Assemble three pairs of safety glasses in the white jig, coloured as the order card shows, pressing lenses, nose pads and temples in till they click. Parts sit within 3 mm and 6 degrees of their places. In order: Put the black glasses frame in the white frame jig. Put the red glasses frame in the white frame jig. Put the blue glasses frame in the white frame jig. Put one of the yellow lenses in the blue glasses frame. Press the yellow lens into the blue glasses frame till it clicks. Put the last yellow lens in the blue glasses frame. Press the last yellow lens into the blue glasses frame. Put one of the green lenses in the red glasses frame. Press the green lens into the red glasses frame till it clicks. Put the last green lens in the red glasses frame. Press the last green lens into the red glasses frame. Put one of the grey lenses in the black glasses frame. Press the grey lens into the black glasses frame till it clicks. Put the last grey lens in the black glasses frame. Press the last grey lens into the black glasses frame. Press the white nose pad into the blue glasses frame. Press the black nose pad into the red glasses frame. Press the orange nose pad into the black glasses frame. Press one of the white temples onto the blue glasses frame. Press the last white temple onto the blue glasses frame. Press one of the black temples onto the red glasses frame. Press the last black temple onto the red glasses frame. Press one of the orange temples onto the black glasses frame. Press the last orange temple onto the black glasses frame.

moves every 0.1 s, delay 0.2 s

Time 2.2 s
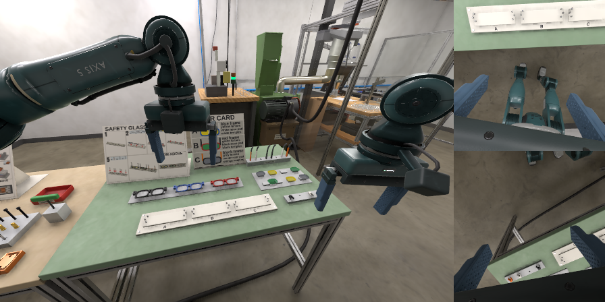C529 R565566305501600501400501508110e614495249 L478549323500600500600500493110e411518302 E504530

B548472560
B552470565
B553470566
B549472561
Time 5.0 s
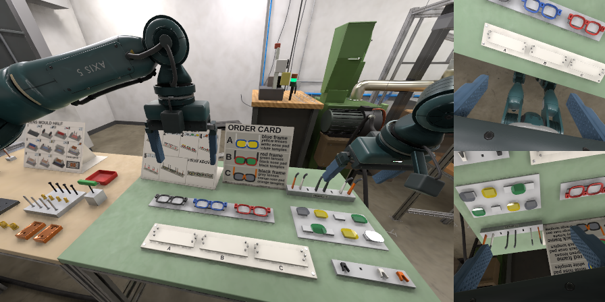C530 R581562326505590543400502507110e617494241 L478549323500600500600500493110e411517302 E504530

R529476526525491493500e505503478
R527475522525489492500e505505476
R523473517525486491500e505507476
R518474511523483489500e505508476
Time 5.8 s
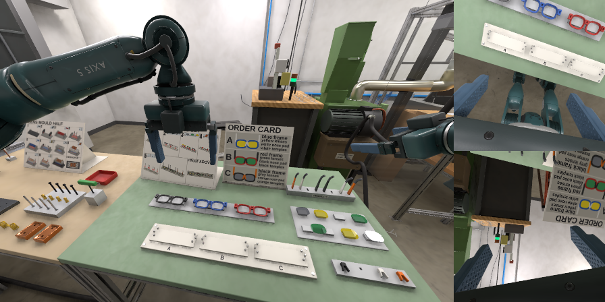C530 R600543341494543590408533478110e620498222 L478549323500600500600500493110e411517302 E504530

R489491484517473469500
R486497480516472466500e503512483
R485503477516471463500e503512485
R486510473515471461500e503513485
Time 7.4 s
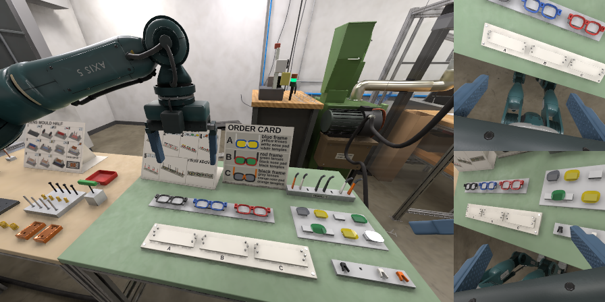C530 R601574294452578540587538530110e625519199 L478549323500600500600500493110e411517302 E504530

R531524474494480478500e502510497
R531520476494482480500e501509496
R530517478494483482500e501508496
R527514480493485484500e502508498
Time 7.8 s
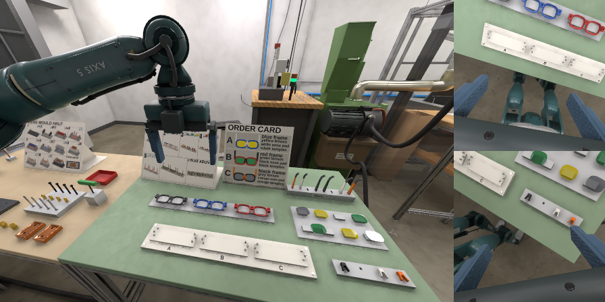C530 R614585282471593521582512557110e626523196 L478549323500600500600500493110e411517302 E504530

R524511482493487486500e502508499
R521508485494490488500e501506499
R519506487495491490500e500504499
R515504490496493492500e500503499
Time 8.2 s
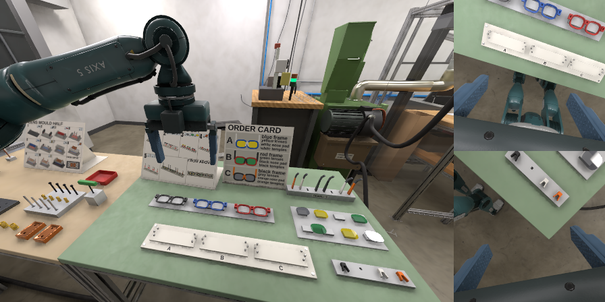C530 R625591274489599508569502572110e626527195 L478549323500600500600500493110e411517302 E504530

R511503492496495494500e501504500
R507502495497497496500
R504501498
hold
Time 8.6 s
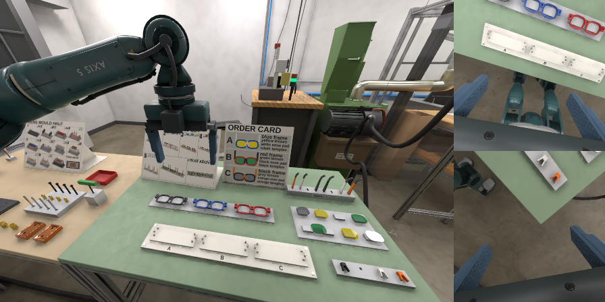C530 R630592270498600501563500578110e626529195 L478549323500600500600500493110e411517302 E504530

hold
R500500500 L494510507e494499496
L487521514e489503495
L480532522500501500500e485512496
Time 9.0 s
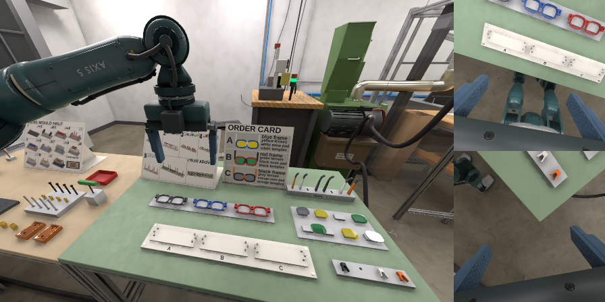C530 R631593269500600500562500579110e627529195 L478549323500600500600500493110e411517302 E504530

L478538526500502500460
L475542528500502500460
L475541528500502500460
L475541528501502500460
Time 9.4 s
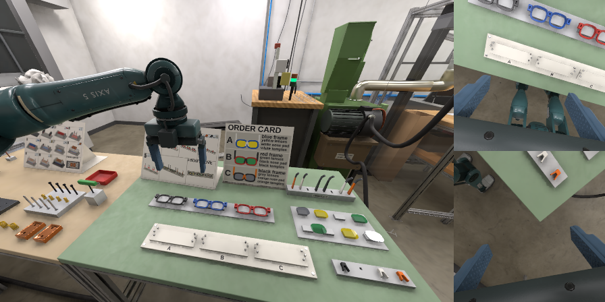C530 R631592269500600500562500579110e627529195 L470563333500600500600500491100e405522300 E504530

L475541528501501500460
L476541528500501500460
L475541528500502500467
L476541528e498515501
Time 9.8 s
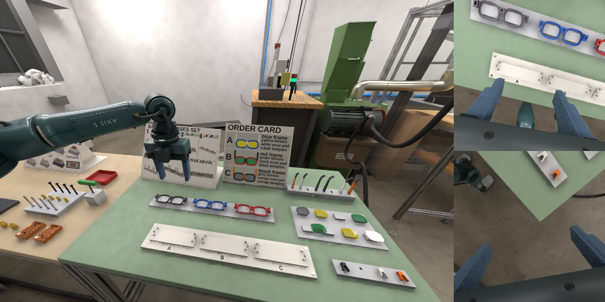C530 R631592269500600500562500579110e627529195 L459580344500600500599500489064e400531300 E504530

L476541528501502500500
L476541528
R500500500500499500500 L476541527500502500500
L477542527
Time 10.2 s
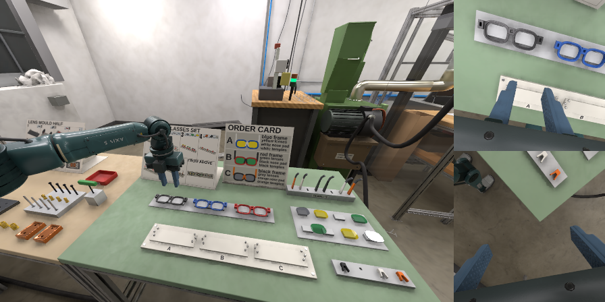C530 R631593269500600500562500579110e627529195 L450596355500600500599500487036e399539300 E504530

L479541525501501500500
L484535519
L490527512
L496514506
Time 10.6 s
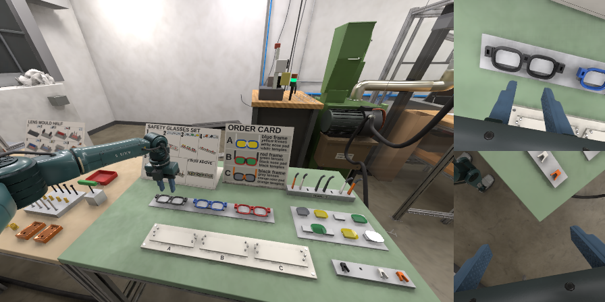C530 R631593269500600500561500579110e626529195 L439615367500600500599500484036e402547303 E504530

L499505502
hold
L500500500500500500500
hold
L500501500
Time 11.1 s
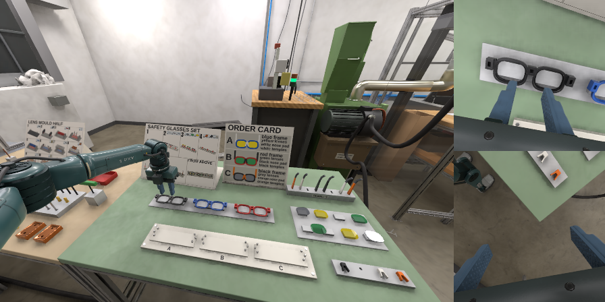C530 R631593269500600500561500579110e626529195 L438620369500600500599500484036e404551304 E504530

L501510501
L501519502
L501523502
L501520502
L501515501
